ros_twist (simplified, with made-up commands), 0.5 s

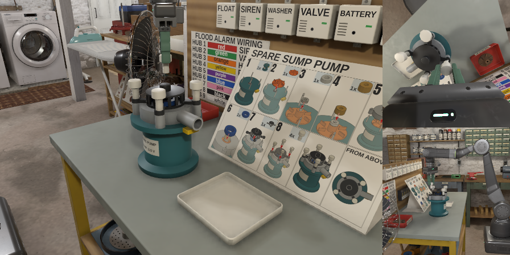R 564 -77 258, -1 0 -100, 50 87 -1, 28. Base. Camera 156 -691 396, 57 72 -41, 78 -62 -1

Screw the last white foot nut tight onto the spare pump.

twist: {linear: {x: 0.021, y: -0.004, z: -0.050}, angular: {x: 0.00, y: 0.01, z: 0.34}}
gripper: {position: 0.000}
cmd_vel: {linear: {x: 0.000, y: 0.000}, angular: {z: 0.000}}
